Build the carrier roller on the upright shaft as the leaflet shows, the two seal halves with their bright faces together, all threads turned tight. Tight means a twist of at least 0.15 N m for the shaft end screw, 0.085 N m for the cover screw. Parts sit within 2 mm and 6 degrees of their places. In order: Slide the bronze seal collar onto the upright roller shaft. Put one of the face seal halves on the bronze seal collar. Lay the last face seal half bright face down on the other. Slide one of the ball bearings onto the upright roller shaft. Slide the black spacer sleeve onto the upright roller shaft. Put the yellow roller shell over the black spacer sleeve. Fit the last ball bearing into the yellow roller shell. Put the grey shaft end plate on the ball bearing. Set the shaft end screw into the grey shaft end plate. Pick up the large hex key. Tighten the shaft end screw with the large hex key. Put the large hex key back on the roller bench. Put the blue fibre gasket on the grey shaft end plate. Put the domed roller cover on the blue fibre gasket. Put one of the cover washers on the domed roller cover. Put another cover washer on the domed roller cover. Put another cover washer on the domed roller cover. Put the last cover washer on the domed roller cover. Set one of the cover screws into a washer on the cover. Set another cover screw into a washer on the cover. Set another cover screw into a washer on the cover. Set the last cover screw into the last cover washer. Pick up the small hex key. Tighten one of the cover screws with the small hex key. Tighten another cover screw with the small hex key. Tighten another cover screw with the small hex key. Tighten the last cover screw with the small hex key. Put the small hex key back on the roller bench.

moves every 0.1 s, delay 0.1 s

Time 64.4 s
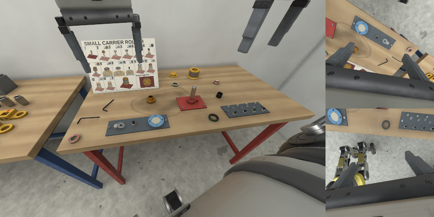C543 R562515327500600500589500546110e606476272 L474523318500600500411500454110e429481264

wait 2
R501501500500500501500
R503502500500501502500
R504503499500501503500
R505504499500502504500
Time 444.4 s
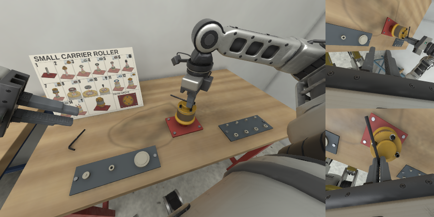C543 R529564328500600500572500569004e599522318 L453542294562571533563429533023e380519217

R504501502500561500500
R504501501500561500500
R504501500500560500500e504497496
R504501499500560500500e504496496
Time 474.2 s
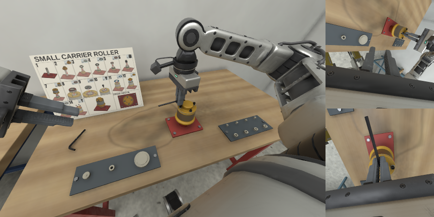C543 R518564331500600500484500599004e588525325 L453543294562571533563429533023e380518217

R501501504500558500500e501496499
R502501504500558500500e504497498
R503501503500559500500
R503501503500559500500
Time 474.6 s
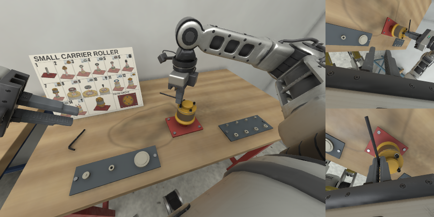C543 R519563333500600500565500576004e589523325 L453542294562571533563429533023e380518217

R504501502500558500500
R504501501500558500500
R504501500500558500500
R504501499500558499500e505495497
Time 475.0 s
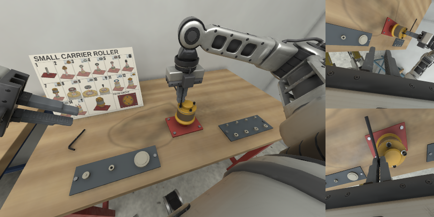C543 R521563334500600500600500500004e591523324 L453542294562571533563429533023e380518217

R504501499500559499500
R503501498500556500500
R502501498501541500500
R501500499501525500500
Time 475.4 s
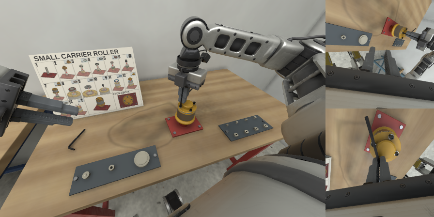C543 R522563333500600500568500427004e592522323 L453542294562571533563429533023e380518217

R500497500500511500500
R500494500500498500500
R498494502500475500500
R497498502500453500500
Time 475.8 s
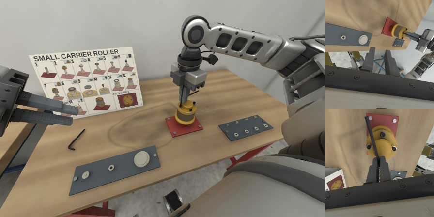C543 R522562333500600500562500422004e592521323 L453542294562571533563429533023e380518217

R496500502500442500500
R496500502500441500500e498500502
R496500501500441500500e497499502
R496500500500440500500e497500502
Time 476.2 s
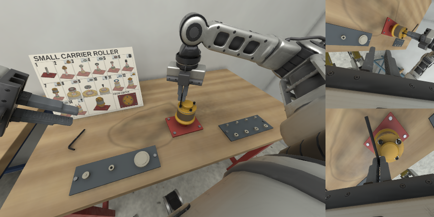C543 R521562334500600500600500493004e590522324 L453542294562571533563429533023e380518217

R496500498500440500500
R496500497500441500500
R497500497500441500500
R498500497500440500500
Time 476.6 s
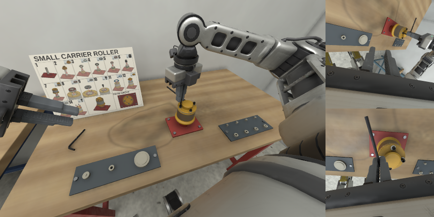C543 R519562333500600500568500573004e589523325 L453542294562571533563429533023e380518217

R498500496500440500500e498501501
R499500496500441500500e500499500
R500500496500441500500
R502500496500440500500
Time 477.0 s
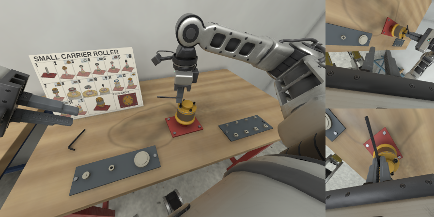C543 R518561331500600500487500599004e588523325 L453542294562571533563429533023e380518217

R503500496500440500500
R503500496500441500500
R503500497500441500500e503499498
R504500499500440500500
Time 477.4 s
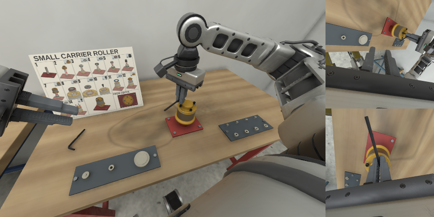C543 R519561330500600500415500553004e589524325 L453542294562571533563429533023e380518217

R504500499500440500500
R504500500500441500500
R504500501500441500500
R504500502500440500500
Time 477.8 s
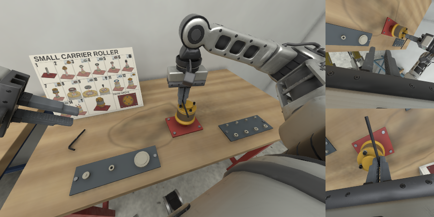C543 R521562329500600500405500469004e591526324 L453543294562571533563429533023e380518217

R504500503500440500500e503499499
R503500504500445500500
R501501502500466500500
R500503501
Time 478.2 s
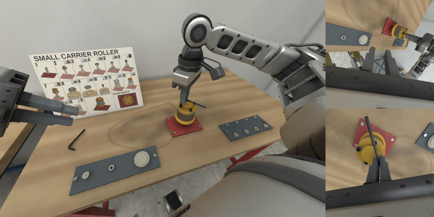C543 R523562331500600500458500409004e592526323 L453542294562571533563429533023e380518217

R500504500500499500500
R500505499500504500500
R500504499500514500500
R499502499500521500500
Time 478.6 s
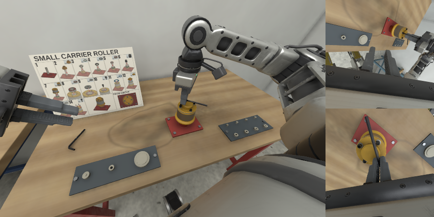C543 R523563331500600500457500410004e592527323 L453542294562571533563429533023e380518217

R499501499500516500500
hold
hold
R499501499500525500500
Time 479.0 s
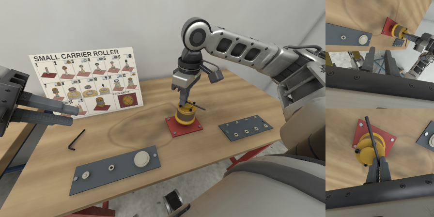C543 R522563330500600500441500419004e592527323 L453542294562571533563429533023e380518217

R497501498500550500500
R496501498500560500500e497497502
R496501499500561500500e497496502
R496501500500561500500e497497502
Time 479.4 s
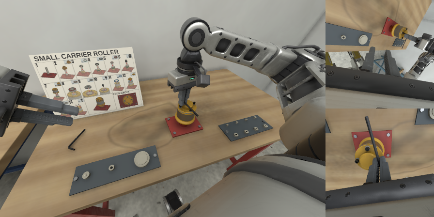C543 R521564329500600500403500475004e591526324 L453542294562571533563429533023e380518217

R496501501500561500500e496498503
R496501502500561500500e496499503
R496501503500561500500e496500502
R497501503500560500500e497499502
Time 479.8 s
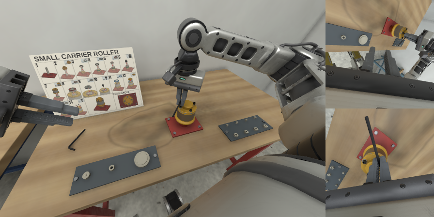C543 R519564330500600500420500560004e589526325 L453542294562571533563429533023e380518217

R498501504500560500500
R499501504500561500500
R500501505500561500500
R501501505500560500500e501496500 Le500501500
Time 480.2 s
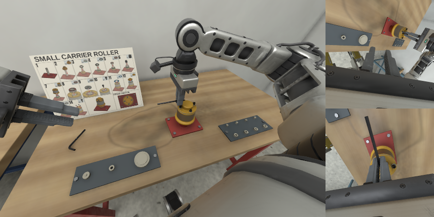C543 R518564331500600500497500600004e589526325 L453543294562571533563429533023e380519217

R502501504500560500500e501496499
R502501504500561500500e501498499
R503501503500561500500e503498498
R504501502500561500500
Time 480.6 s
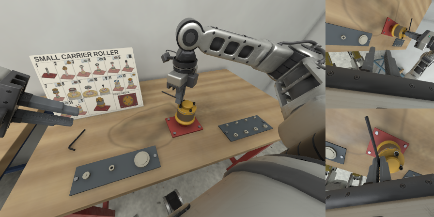C543 R519564333500600500576500565004e589524325 L453543294562571533563429533023e380519217

R504501501500560500500
R504501500500560500500
R504501500500561500500
R504501499500561500500e505498497
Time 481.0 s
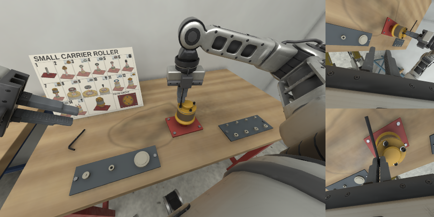C543 R521564334500600500598500481004e591524324 L453542294562571533563429533023e380518217

R504501498500558500500e504497497
R502501498500543500500e503497498
R501500499500525500500
R500497500500510500500
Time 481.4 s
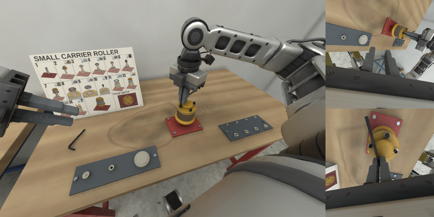C543 R522564333500600500561500421004e592523323 L453542294562571533563429533023e380519217

R500494500500498500500
R499494501500475500500
R497498502500453500500
R496500502500443500500
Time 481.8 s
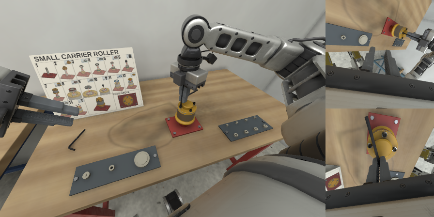C543 R522562333500600500575500434004e591523323 L453543294562571533563429533023e380519217

R496500502500441500500
R496500501500440500500e497500502
R496500500500440500500e496498502
R495500499500441500500
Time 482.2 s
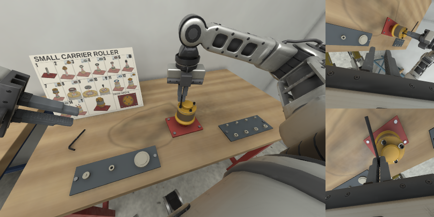C543 R520562334500600500599500516004e590523324 L453543294562571533563429533023e380519217

R496500498500441500500
R497500497500440500500
R498500496500440500500
R499500496499441500500e500499500
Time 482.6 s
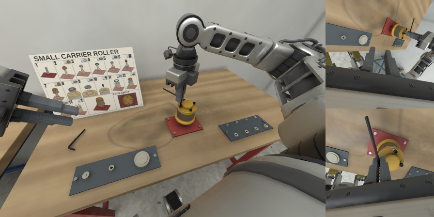C543 R519562333500600500550500586004e588524325 L453542294562571533563429533023e380518217

R499500496499441500500
R500500496500440500500
R501500495500440500500
R503500496500441500500
